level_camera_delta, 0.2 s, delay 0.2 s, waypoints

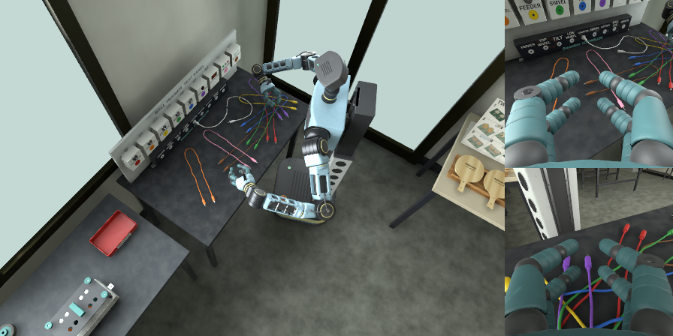R 180 1650 1269, 49 31 -82, -86 0 -51, 23, tips 19 -19 131, 19 20 131, -19 19 131, -19 -19 131. L -35 1477 734, -42 42 80, 88 0 47, 22, tips 19 19 131, 19 -19 131, -19 -19 131, -19 19 131. Base. Camera 1731, 2 89 45, 100 -3 0

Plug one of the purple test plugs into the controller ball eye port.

R504509496499494499501i500500500m500501500r500500500 L500500500500500500501i500500500m500500500r500500500 B500499500
